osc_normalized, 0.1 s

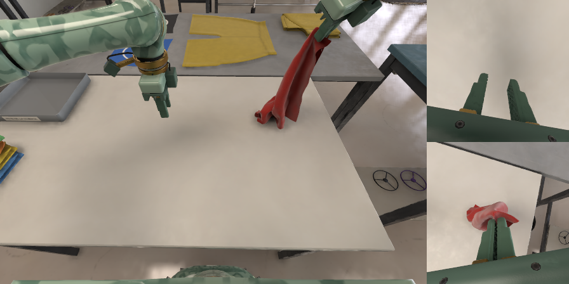R 610 -252 319, 50 -1 -87, 40 -88 24, 2. L 528 130 164, 0 0 -100, 100 1 0, 30. Base. Head 0 54. Camera 159 0 516, 59 0 -81, 0 -100 0

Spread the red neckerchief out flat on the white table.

[-0.005, 0.042, 0.075, -0.054, -0.048, 0.062, 0.97, 0.000, 0.000, 0.000, 0.000, 0.000, 0.000, 0.45, 0.000, 0.000, 0.000, 0.000, 0.000]
